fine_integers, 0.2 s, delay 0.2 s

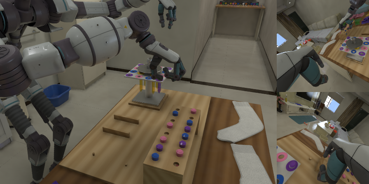R 847 14 212, 3 1 -100, 98 18 3, 17, tips 24 32 133, 26 85 135, 9 54 91. L 672 482 347, 1 0 -100, -91 42 -1, 17, tips 22 -32 153, 23 -85 155, 9 -54 93. Base. Camera 1095 -751 571, -39 80 -45, 90 44 -1
84675,1410,21208,20004,24009,395,1717,2444,3180,13305,2552,8452,13497,863,5424,9077,67206,48224,34663,-16863,26439,-56,1743,2157,-3176,15325,2275,-8499,15529,885,-5421,9251,0,0,0

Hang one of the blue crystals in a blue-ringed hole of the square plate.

90929,-7153,16885,23506,20456,277,1723,2453,3195,13303,2546,8483,13513,863,5460,9241,67236,48275,34629,-16867,26443,-53,1675,2172,-3186,15326,2270,-8487,15525,882,-5428,9269,8,7,-1
